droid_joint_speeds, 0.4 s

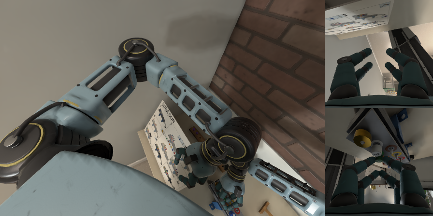R joints 54 45 -97 104 85 -94 135, 231 -210 982, -61 -19 -77, 31 -95 -1, 12, tips 18 -14 131, 19 15 131, -19 7 130, -19 -6 130. L joints 96 9 -95 120 -69 92 -26, 213 10 1198, -24 24 -94, -72 -69 0, 30, tips 18 23 131, 19 -23 131, -19 -23 131, -19 23 131. Torso joints 924. Base. Camera 118 36 1617, 52 31 -80, 50 -86 0

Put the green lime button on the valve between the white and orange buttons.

[0.00, 0.00, 0.00, 0.00, 0.00, 0.00, 0.00, 0.80, 0.000, -0.024, 0.004, 0.000, 0.027, 0.006, 0.000, 0.023, 0.004, 0.000, -0.023, 0.004, 0.00, 0.00, 0.00, 0.00, 0.00, 0.00, 0.00, 0.73, 0.000, 0.000, 0.000, 0.000, 0.000, 0.000, 0.000, 0.000, 0.000, 0.000, 0.000, 0.000, 0.000, 0.000, 0.000, 0.000]
